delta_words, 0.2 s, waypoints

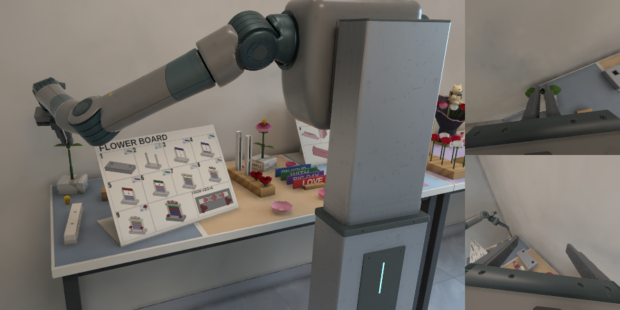R 200 101 1623, -91 35 21, 31 25 92, 128. L -589 394 1359, -10 79 61, 99 0 16, 12. Base. Camera 585, 0 31 95, 100 -1 0

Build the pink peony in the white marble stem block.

R right 1 near 1 tipaway 0 L down 19 near 1 cw 1 close 2 B500500500
